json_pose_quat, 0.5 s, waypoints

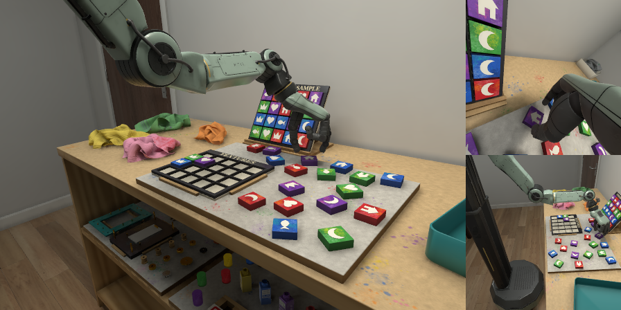R 735 -121 70, 0 0 -100, 56 -83 0, 33, tips 19 20 149, 19 92 150, 8 53 89, -13 48 79. Base. Camera -26 -542 348, 68 65 -33, 68 -73 -5
{"arm": {"position": [0.735, -0.121, 0.070], "rotation": [0.001, -0.957, -0.291, 0.000], "gripper": 0.033, "thumb": [0.019, 0.020, 0.149], "index": [0.019, 0.092, 0.150], "middle": [0.008, 0.053, 0.089], "ring": [-0.013, 0.048, 0.079]}, "base": [0.000, 0.000, 0.000]}

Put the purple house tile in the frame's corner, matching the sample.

{"arm": {"position": [0.737, -0.119, 0.070], "rotation": [0.001, -0.957, -0.292, 0.000], "thumb": [0.020, 0.020, 0.149], "middle": [0.008, 0.053, 0.090]}}
